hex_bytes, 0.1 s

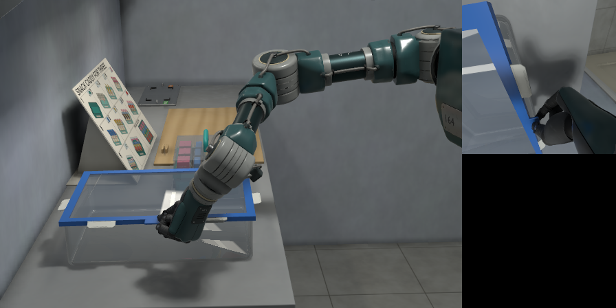R -142 538 1145, -74 27 62, 2 92 -38, 0, tips 15 43 123, 16 56 125, 6 45 63, -10 43 56, -22 42 51. Base. Camera 644, -1 33 94, 100 2 0

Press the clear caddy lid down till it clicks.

7E47EB84A816827810FF7800800800800800800800800800800800800800800800800800800
